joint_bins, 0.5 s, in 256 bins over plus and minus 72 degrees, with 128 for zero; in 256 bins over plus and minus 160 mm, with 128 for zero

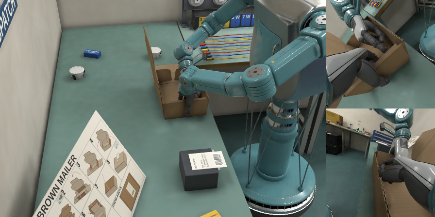R joints 37 34 -52 96 88 -48 -27, 412 -34 782, -26 43 -87, 50 83 26, 0, tips 33 78 94, 28 108 122, 6 40 64. L joints 80 23 -97 81 92 -49 -43, 489 35 779, 7 13 -99, 8 99 14, 36, tips 15 -20 124, 21 -70 123, 4 -71 124. Torso joints 271. Base. Camera 915 1273 1753, -21 -78 -59, -96 27 -1

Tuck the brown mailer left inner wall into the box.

128 128 128 128 128 128 128 0 128 128 128 128 129 128 128 128 128 129 135 131 135 134 132 127 107 128 128 128 128 127 128 128 127 128 129 128 128 128
